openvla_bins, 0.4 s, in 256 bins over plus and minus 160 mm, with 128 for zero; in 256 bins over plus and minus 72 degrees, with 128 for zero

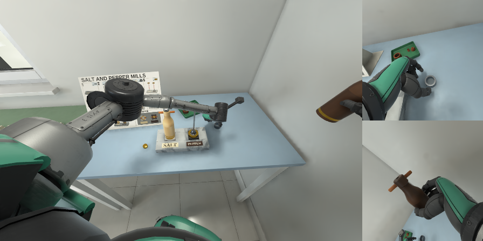R 419 -49 287, -40 -52 75, 91 -30 27, 47, tips 15 14 124, 21 75 125, 4 75 125, -12 73 122, -28 90 109. L 195 3 672, 37 56 74, 38 64 -67, 35, tips 15 -12 125, 15 -81 125, 6 -44 74, -10 -40 66, -22 -39 60. Base. Head 21 40. Camera 530, -3 -71 -70

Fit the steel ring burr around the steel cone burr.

128 128 128 128 128 128 84 128 128 128 128 128 128 128 128 128 128 128 128 128 128 128 135 133 137 128 128 128 74 128 125 128 128 132 128 128 128 128 128 128 127 128 128 128 128 128 128 128 128
